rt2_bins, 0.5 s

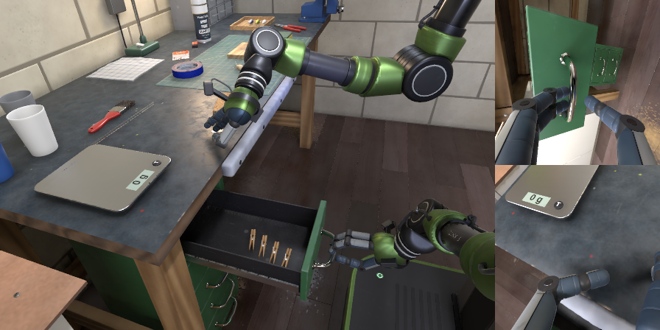R 569 87 317, 50 37 -79, 50 -86 -9, 60, tips 0 27 116, 12 103 128, -12 105 126. L 283 49 44, 91 0 -42, -42 0 -91, 22, tips 0 19 145, 12 -20 147, -12 -20 147. Camera 269 587 691, 32 -74 -59, -93 -35 -7

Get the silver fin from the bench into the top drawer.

0 123 159 128 128 127 128 163 128 128 128 128 128 128 128 124 133 127 134 173 128 128 134 220 128 131 130 128 125 129 128 126 129
